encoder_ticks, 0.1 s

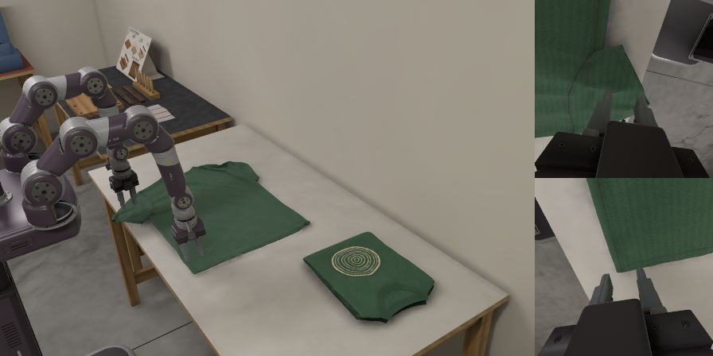R joints 9 49 28 93 2 8 -98, 429 -243 70, 4 0 -100, 100 -5 4, 39. L joints 2 42 38 100 3 1 -92, 363 198 69, -2 0 -100, -100 -5 2, 36. Torso joints 827. Base. Camera -46 -1573 1137, 44 75 -50, 84 -53 -6
2145,2605,2371,3104,2071,2134,938,39,2068,2521,2481,3186,2087,2061,1001,36,827,0,0,2048

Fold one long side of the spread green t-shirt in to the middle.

2147,2635,2392,3078,2103,2098,870,39,2065,2557,2499,3163,2075,2026,981,36,827,0,0,2048
